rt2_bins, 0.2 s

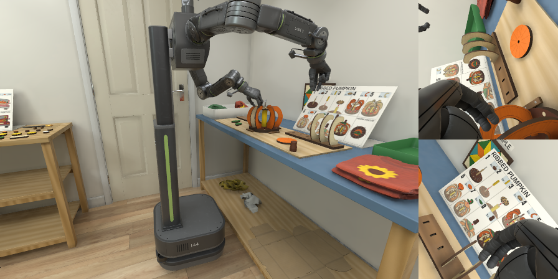R 488 -439 1063, 0 0 -100, 90 43 0, 24, tips 13 21 104, 20 57 105, 5 57 105, -9 33 56, -18 33 50. L 393 -142 966, 53 33 -78, -52 85 0, 16, tips 12 -25 104, 20 -53 105, 6 -54 105, -9 -34 55, -18 -33 50. Base. Camera -162 -1119 1088, 26 92 -28, 96 -28 -1

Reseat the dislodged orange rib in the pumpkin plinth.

0 128 128 128 128 128 128 179 128 128 128 128 128 128 128 128 128 128 128 128 128 128 128 135 132 118 128 128 128 206 128 127 128 128 128 128 128 129 128 128 128 128 128 128 128 128 128 128
